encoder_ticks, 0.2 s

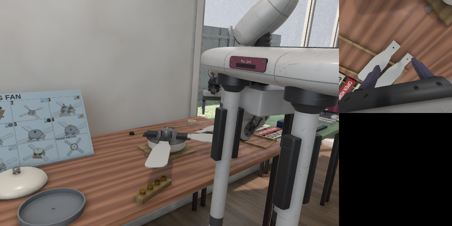R joints 81 109 -75 116 -66 94 60, 630 -131 148, 0 0 -100, 37 93 0, 85. Torso joints 503. Base. Camera -510 637 490, 88 -39 -25, -40 -92 4
2966,3290,1193,3362,1294,3121,2728,85,503,0,0,2048

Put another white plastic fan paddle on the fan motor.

3006,3308,1166,3332,1294,3108,2868,85,504,0,0,2048
